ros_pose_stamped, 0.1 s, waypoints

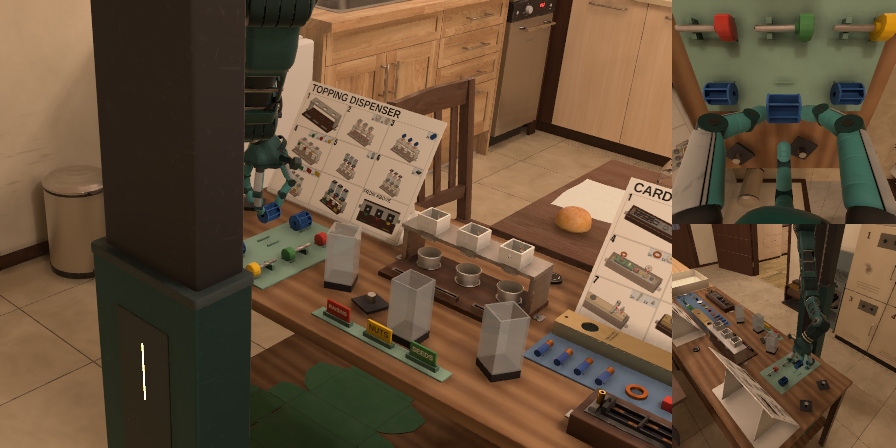R 423 350 98, 0 0 -100, -86 51 0, 49, tips 0 -30 152, 26 15 154, -33 19 152. Base. Camera -810 -867 883, 70 57 -43, 65 -76 6
pose: {position: {x: 0.4233, y: 0.3498, z: 0.0982}, orientation: {x: -0.495, y: 0.869, z: 0.000, w: 0.000}}
gripper: {position: 0.0486}
thumb: {thumb_x: 0.0000, thumb_y: -0.0300, thumb_z: 0.1522}
index: {index_x: 0.0256, index_y: 0.0148, index_z: 0.1536}
middle: {middle_x: -0.0332, middle_y: 0.0192, middle_z: 0.1524}
base: {forward: 0.0000, left: 0.0000, turn_left: 0.000}

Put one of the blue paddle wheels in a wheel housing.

pose: {position: {x: 0.4279, y: 0.3344, z: 0.1021}, orientation: {x: -0.495, y: 0.869, z: 0.000, w: 0.000}}
gripper: {position: 0.0347}
thumb: {thumb_x: 0.0000, thumb_y: -0.0222, thumb_z: 0.1498}
index: {index_x: 0.0154, index_y: 0.0084, index_z: 0.1500}
middle: {middle_x: -0.0331, middle_y: 0.0192, middle_z: 0.1530}
base: {forward: 0.0007, left: 0.0000, turn_left: 0.001}
